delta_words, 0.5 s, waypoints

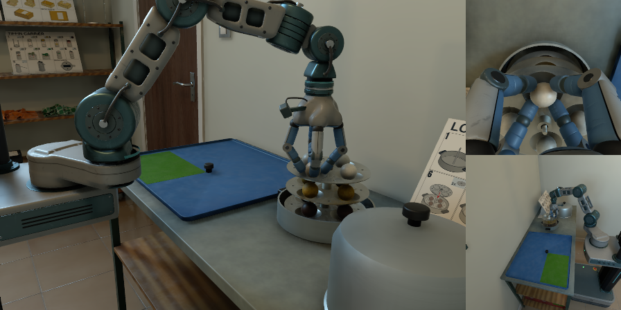R 181 268 801, 0 100 -1, 13 1 99, 30, tips 0 -25 156, 25 0 157, 0 24 157, -24 0 157. Base. Camera 1243, 0 29 96, 100 -1 0

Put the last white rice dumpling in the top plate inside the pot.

R right 0 open 2t500498500i502500500m500502500r498500500 B500500500
